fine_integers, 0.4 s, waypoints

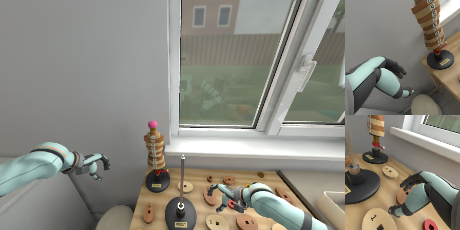R 461 -157 67, -14 47 -87, 96 27 0, 52, tips 13 7 104, 18 72 105, 3 71 105. L 461 299 224, 0 -21 -98, -100 -1 0, 34, tips 13 -16 104, 18 -63 105, 4 -63 105. Base. Head 3 18. Camera 162 5 628, 90 5 -43, 5 -100 -1
46131,-15728,6671,-16252,-21531,-4251,5173,1256,716,10423,1804,7162,10535,336,7135,10503,46079,29928,22419,21194,-21015,2185,3364,1266,-1633,10447,1779,-6258,10522,371,-6255,10534,0,0,0,517,3091

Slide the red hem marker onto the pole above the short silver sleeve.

48413,-25776,4232,-15122,-21910,-4266,5230,1267,683,10423,1801,7204,10532,338,7156,10506,46084,29900,22423,21197,-21014,2177,3331,1278,-1609,10448,1775,-6191,10517,374,-6262,10531,-5,18,0,517,3075
